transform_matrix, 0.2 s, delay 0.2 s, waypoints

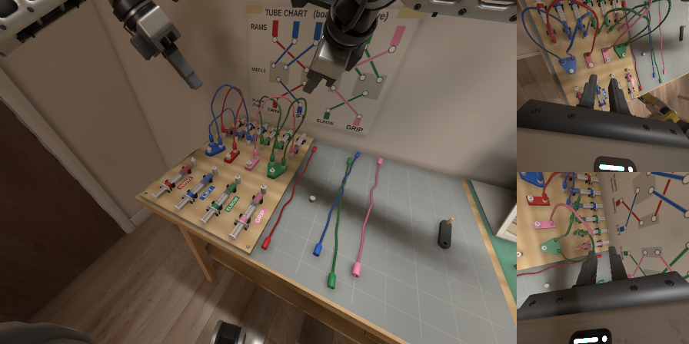R 566 1 245, 59 25 -77, 81 -19 56, 21. L 511 251 243, 16 -47 -87, -68 -69 25, 21. Base. Head 13 43. Camera 121 18 378, 71 16 -68, 22 -98 0
right matrix: 0.006 0.809 0.587 0.566 0.949 -0.189 0.251 0.001 0.315 0.556 -0.769 0.245; gripper: 0.021
left matrix: 0.712 -0.684 0.159 0.511 -0.556 -0.686 -0.469 0.251 0.430 0.246 -0.869 0.243; gripper: 0.021
base: 0.000 0.000 0.000
head: 0.222 0.751

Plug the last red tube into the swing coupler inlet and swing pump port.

right matrix: -0.188 0.797 0.573 0.590 0.976 0.086 0.201 -0.034 0.111 0.597 -0.794 0.226
left matrix: 0.792 -0.606 0.070 0.459 -0.532 -0.742 -0.409 0.219 0.300 0.286 -0.910 0.227
base: 0.000 0.000 -0.001
